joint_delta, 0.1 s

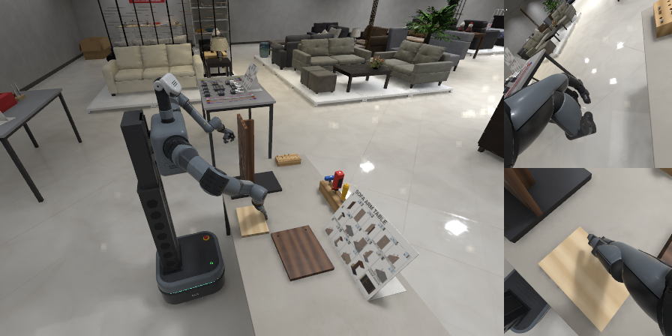R joints 55 87 -93 120 86 -39 38, 390 -267 782, -58 21 -79, 81 22 -54, 29, tips 58 103 74, 33 143 96, 6 153 101, -22 144 97. L joints 3 108 -48 125 24 -42 109, 445 459 860, -1 0 -100, -83 -56 1, 7, tips 17 -30 107, 25 -63 109, 6 -44 75, -13 -40 67. Torso joints 661. Base. Camera 104 -1284 1799, 24 80 -56, 95 -30 -1

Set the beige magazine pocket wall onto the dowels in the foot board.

R500499500499503498499499t500500500i500500501m500500500r500501499 L500499500500500500500501t500500500i501499500m500500500r500500500 B494500500
